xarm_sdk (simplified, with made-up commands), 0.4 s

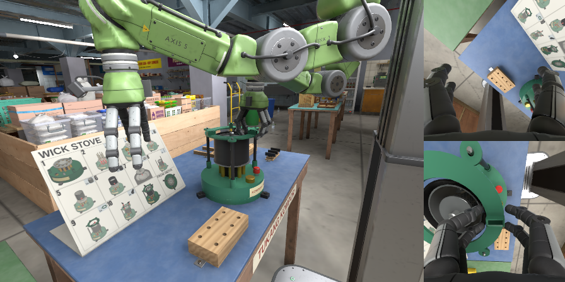R 299 40 998, 5 0 -100, -100 4 -5, 38, tips 19 -28 147, 18 27 146, -18 26 146, -18 -27 147. L 385 472 1057, 0 0 -100, 68 -74 0, 126, tips 18 83 141, 18 -82 142, -18 -82 142, -18 83 142. Base. Camera 39 728 1186, 51 -81 -28, -85 -52 -4
right.set_servo_cartesian([299.5, 40.3, 998.1, -177.0, 0.0, -92.3])
right.set_gripper_position(259)
right.move_thumb(18.5, -27.5, 146.6)
right.move_index(18.4, 26.8, 146.1)
right.move_middle(-18.4, 26.4, 146.0)
right.move_ring(-18.4, -27.3, 146.7)
left.set_servo_cartesian([384.8, 471.7, 1056.8, 179.9, 0.2, 42.7])
left.set_gripper_position(850)
left.move_thumb(18.1, 82.7, 141.4)
left.move_index(18.4, -82.3, 141.7)
left.move_middle(-18.4, -82.3, 141.9)
left.move_ring(-18.4, 82.8, 141.6)
base.move(0.0, 0.0, 0.0)

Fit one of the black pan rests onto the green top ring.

right.set_servo_cartesian([299.8, 40.3, 1012.7, -177.0, 0.0, -92.3])
right.set_gripper_position(283)
right.move_thumb(18.5, -28.5, 146.6)
right.move_index(18.4, 29.2, 147.0)
right.move_middle(-18.4, 29.3, 147.0)
right.move_ring(-18.4, -29.0, 146.7)
left.set_servo_cartesian([384.5, 471.5, 1057.1, 179.9, 0.2, 42.7])
left.move_thumb(18.0, 82.7, 141.5)
left.move_index(18.4, -83.1, 141.7)
left.move_middle(-18.4, -82.4, 141.9)
left.move_ring(-18.4, 82.9, 141.5)
base.move(-0.1, -0.2, 0.0)
